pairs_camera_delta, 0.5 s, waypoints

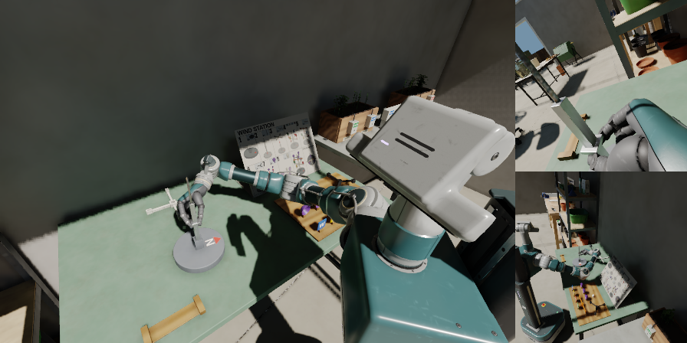R -196 162 759, 36 83 -42, -91 22 -36, 1, tips 17 37 124, 17 60 125, 6 45 62, -10 43 56, -22 42 51. Base. Camera 683, 2 -83 -56

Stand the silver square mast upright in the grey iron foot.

position x=+0 y=+4 z=+2 grip=-1 thumb thumb_x=+0 thumb_y=-1 thumb_z=+0 middle middle_x=+0 middle_y=+0 middle_z=+1 ring ring_x=+0 ring_y=+0 ring_z=+0 little little_x=+0 little_y=+0 little_z=+0 | base forward=+0 left=+0 turn_left=+0.0
